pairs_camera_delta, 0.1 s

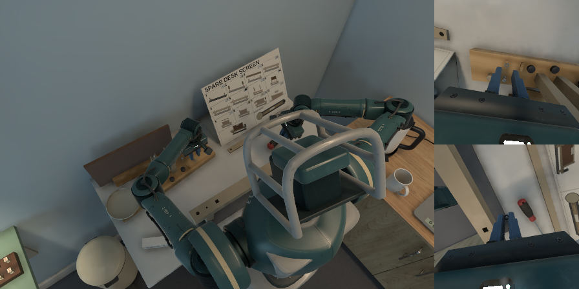R 268 -23 1253, -17 56 81, -36 -80 47, 10. L -95 45 1292, 0 51 86, -81 50 -30, 23. Base. Camera 1220, 0 -51 -86

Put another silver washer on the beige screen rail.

R: position x=+44 y=-11 z=-4 rotation rx=+0.0 ry=+0.8 rz=+1.3 grip=-10 | L: position x=+0 y=+0 z=+0 rotation rx=+0.2 ry=-0.1 rz=+0.0 | base forward=+0 left=+0 turn_left=+0.0
